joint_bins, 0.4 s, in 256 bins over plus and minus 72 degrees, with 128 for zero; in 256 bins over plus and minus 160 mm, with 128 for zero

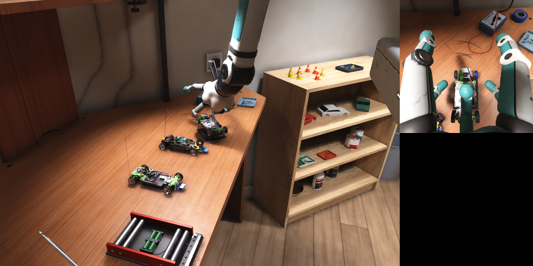R joints 28 56 112 -154 36 -43, 568 -343 87, 48 -55 -68, -81 2 -59, 96, tips 0 -97 144, 88 -28 145, 30 41 147, 13 -17 93, -49 -16 147. Torso joints 765. Camera 295 548 475, 29 -84 -46, -95 -32 -1

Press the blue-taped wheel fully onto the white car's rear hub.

130 132 119 131 115 123 155 128 128 128 128 128 128 128 128 128 128 128 128 128 128 128 128
